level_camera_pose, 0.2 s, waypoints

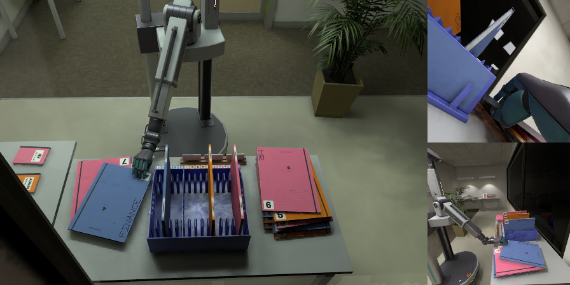R -286 1320 910, -12 54 -84, -7 -84 -53, 10, tips 17 38 121, 22 63 123, 4 63 123, -13 62 121, -28 76 107. Base. Camera 1359, 2 76 65, 100 -3 0
R429830477488554416493416447010t500500500i500500500m500500500r500500500l500500500 B500500500

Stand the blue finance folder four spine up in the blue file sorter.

R429822478492550414478415453000t502521491i499489497m501490496r501490497
